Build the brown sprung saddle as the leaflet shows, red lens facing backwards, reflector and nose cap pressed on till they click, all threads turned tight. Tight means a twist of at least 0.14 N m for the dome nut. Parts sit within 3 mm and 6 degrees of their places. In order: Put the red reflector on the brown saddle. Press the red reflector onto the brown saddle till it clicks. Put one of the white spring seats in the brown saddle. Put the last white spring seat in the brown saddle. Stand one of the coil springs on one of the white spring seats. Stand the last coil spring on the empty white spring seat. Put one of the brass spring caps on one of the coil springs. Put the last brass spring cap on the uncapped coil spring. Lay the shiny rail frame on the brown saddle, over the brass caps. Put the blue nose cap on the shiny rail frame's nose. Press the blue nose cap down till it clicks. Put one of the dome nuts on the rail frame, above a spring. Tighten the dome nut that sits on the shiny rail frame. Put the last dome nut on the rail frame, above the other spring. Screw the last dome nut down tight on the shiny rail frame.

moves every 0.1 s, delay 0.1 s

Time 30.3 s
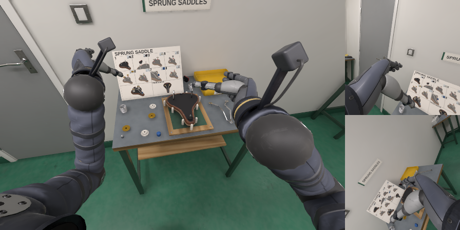C545 R526550332440521577580516558096t515488623i521606624m504606625r487607622l472604602e589595281 L445554363517550585581542459096t515512623i521394624m504394625r487393622l472396602e433617298 E516545

hold
B502500503
B507500512
B514500525
L499501502 B520501537
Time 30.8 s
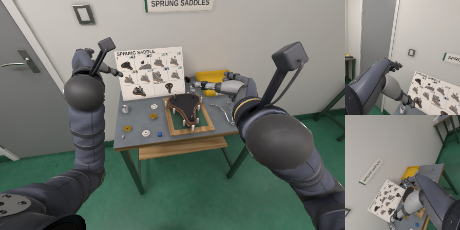C545 R526550332440521577580515558096t515488623i521606624m504606625r487607622l472604602e588595282 L445554364517550585581543460096t515512623i521394624m504394625r487393622l472396602e433617299 E516545

B526501547
R498501502 B532502556
R498500501 L499501500 B537502564
B540503570
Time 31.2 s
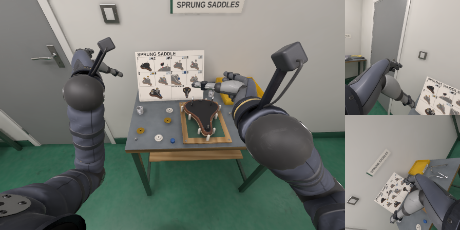C545 R525550332440521577580516558096t515488623i521606624m504606625r487607622l472604602e588595282 L444554363517550585581542459096t515512623i521394624m504394625r487393622l472396602e432617299 E516545

L498501501 B542503574
L498500501 B543503576
B543503576
B543503575
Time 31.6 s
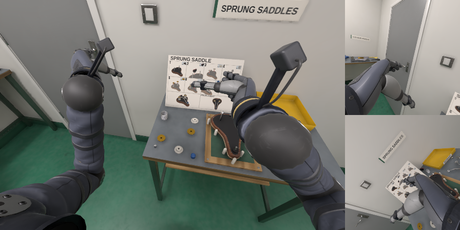C545 R525550332440521577580516558096t515488623i521606624m504606625r487607622l472604602e588595281 L444554363517550585581542459096t515512623i521394624m504394625r487393622l472396602e432617298 E516545

B541503572
B538503566
B533502558
L500499498 B528502549
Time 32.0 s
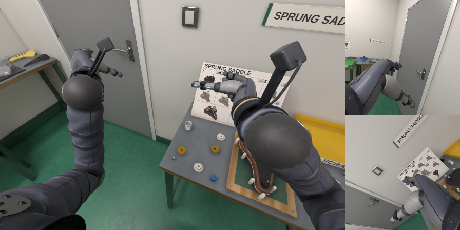C546 R525551332440521577580516558096t515488623i521606624m504606625r487607622l472604602e588595281 L444555363517550585581542459096t515512623i521394624m504394625r487393622l472396602e432617297 E516545

B523501540
R501499497 B517501529
L501499499 B510501516
R502499498 L502499499
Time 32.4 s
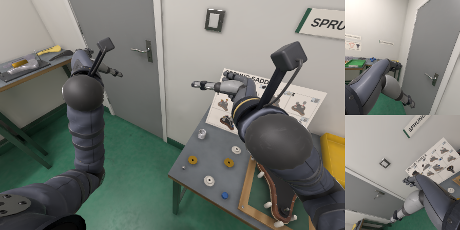C546 R526551332440521577580516558096t515488623i521606624m504606625r487607622l472604602e588595281 L444555363517550585581542459096t515512623i521394624m504394625r487393622l472396602e433617298 E516545

hold
hold
hold
hold
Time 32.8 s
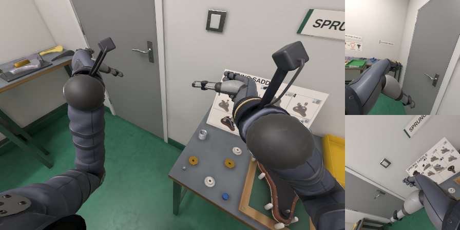C545 R526550332440521577580516558096t515488623i521606624m504606625r487607622l472604602e588595282 L445554364517550585581542459096t515512623i521394624m504394625r487393622l472396602e433617299 E516545

hold
hold
R500500499
hold
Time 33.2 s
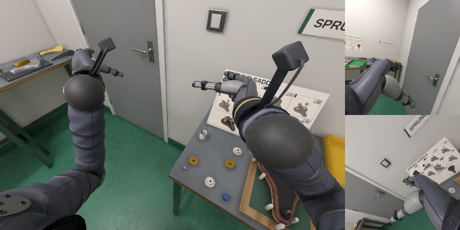C545 R526550332440521577580516558096t515488623i521606624m504606625r487607622l472604602e589595281 L445554364517550585581542459096t515512623i521394624m504394625r487393622l472396602e433617298 E516545

hold
B500500500 E496500
E480501
E451502
E417503
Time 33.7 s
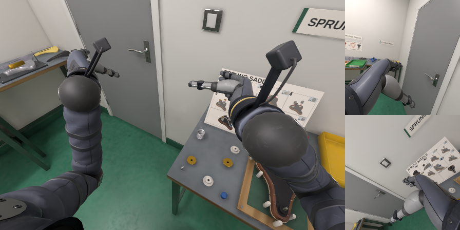C546 R518550334434521572575516564096t515488623i521606624m504606625r487607622l472604602e584595288 L435554359510550586584542466096t515512623i521394624m504394625r487393622l472396602e428617293 E512546

E387504
E366504
E357504
E361504
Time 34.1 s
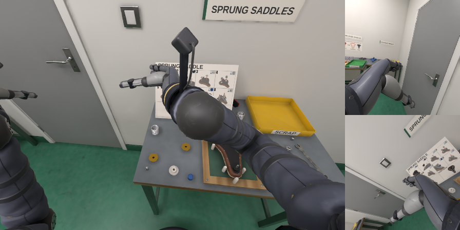C547 R463550329407521529533516593096t515488623i521606624m504606625r487607622l472604602e544595323 L379554309465550580590542512096t515512623i521394624m504394625r487393622l472396602e406617248 E482547

E377504
E404503
E439502
hold
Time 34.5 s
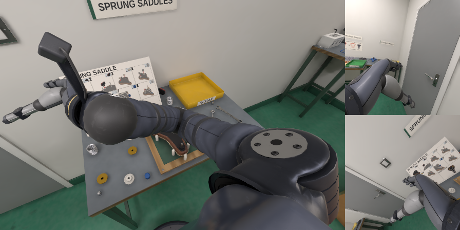C547 R423550303403521485488516598096t515488623i521606624m504606625r487607622l472604602e498595333 L356554247434550556575542551096t515512623i521394624m504394625r487393622l472396602e407617205 E455547

hold
hold
hold
hold
hold
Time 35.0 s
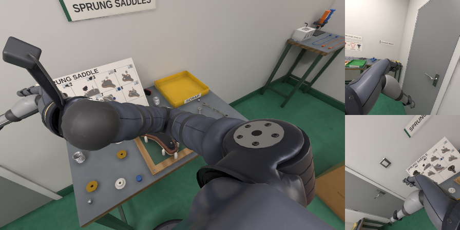C547 R420550300404521481484516597096t515488623i521606624m504606625r487607622l472604602e494594333 L356554241431550553573542554096t515512623i521394624m504394625r487393622l472396602e409617201 E453547

hold
B503500492
B510500475
R500500502 L500500502 B517499456
L499501505 B520499446
L499501506 B519499448
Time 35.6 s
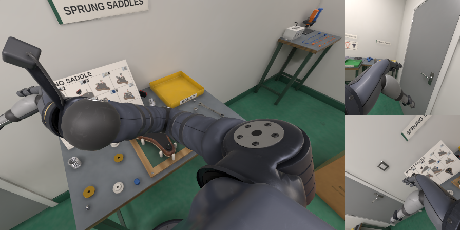C547 R420549300404521481484515598096t515488623i521606624m504606625r487607622l472604602e495595335 L356554241431550553573542554096t515512623i521394624m504394625r487393622l472396602e407617205 E453547

B515499460
L502498496 B508500478
hold
R500499496 L501499495
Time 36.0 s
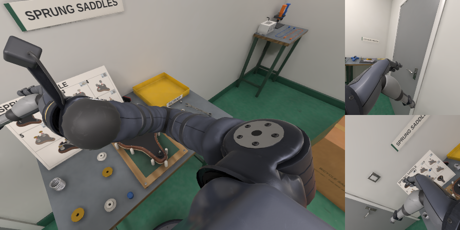C548 R420550300404521481484516597096t515488623i521606624m504606625r487607622l472604602e494594332 L356554241431550553573542554096t515512623i521394624m504394625r487393622l472396602e409616201 E453547

hold
hold
hold
hold
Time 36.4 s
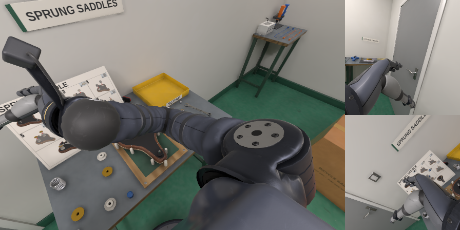C547 R420550300404521481484516597096t515488623i521606624m504606625r487607622l472604602e494594333 L356554241431550553573542554096t515512623i521394624m504394625r487393622l472396602e409617201 E453547

hold
E501500
E514503
E541509
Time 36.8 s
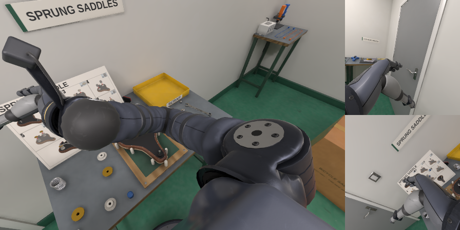C547 R420550300404521481484516598096t515488623i521606624m504606625r487607622l472604602e494594333 L356554242432550553573542554096t515512623i521394624m504394625r487393622l472396602e408617202 E453547

E569515
E585518
E578516
E553511
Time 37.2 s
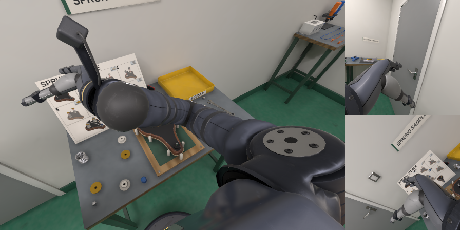C551 R442548320403521508512516598096t515488623i521606624m504606625r487607622l472604602e522593331 L364552282449550570585542532096t515512623i521394624m504394625r487393622l472396602e404615229 E469551

hold
hold
hold
hold
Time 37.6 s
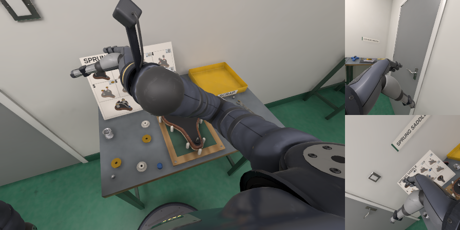C553 R455548327405521521525516596096t515488623i521606624m504606625r487607622l472604602e536593328 L372552300459550576588542520096t515512623i521394624m504394625r487393622l472396602e405615242 E477552

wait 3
Ri499500500m500493500r500499500
Ri497500500m500467494r500480501l501492504
Ri495500500m501445473r501448487l503463506
Ri495500500m502449457r502437457l507439486
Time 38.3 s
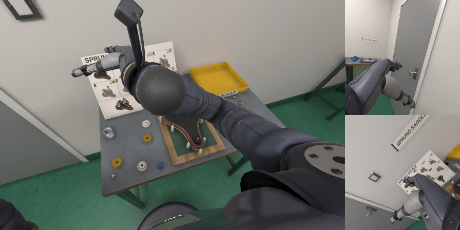C553 R455548327405521521525516596092t515488623i519606624m504584623r487594623l472599605e536593328 L373552300459550576588542520096t515512623i521394624m504394625r487393622l472396602e405615242 E477553

Rm502472461r502458447l506447460
Rm501491478r502486461l505473456
Rm500497491r501499487l501496474
Rm500500494r500500498l500500491
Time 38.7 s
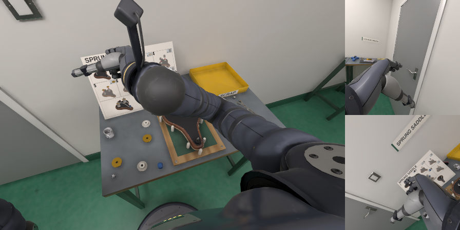C553 R455548327405521521525516596071t515488623i515605624m506544579r490540570l479538567e536593328 L373552300459550576588542520096t515512623i521394624m504394625r487393622l472396602e405615242 E477553

Rr500500498
Rr500501497l500500498
Rr500500498l500500498
Rr500500498
Rl500500498
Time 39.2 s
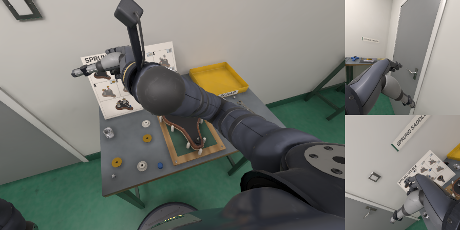C553 R455548327405521521525516596072t515488623i515605624m506544574r490540566l479539561e536593328 L373552300459550576588542520096t515512623i521394624m504394625r487393622l472396602e405615242 E477553

hold
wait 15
R508508513500502498500t500505502i500489502
R516517527500503495500t500512502i500483502
R525524534499504494500t500511501i500484501e545509498
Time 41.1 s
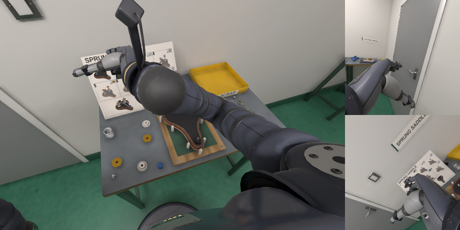C552 R457550331406523523527515595066t515490624i515599625m506544574r490540566l478539560e543595328 L373552300459550576588542520096t515512623i521394624m504394625r487393622l472396602e405615242 E477553

R531527535499505494500t500512500i500489500e551508495
R534528533499505494500t500509500i500489500e553508491
R535528530499504494500t500511500i500488500e553505487
R537528527499504493500t500511500i500489500e553502485
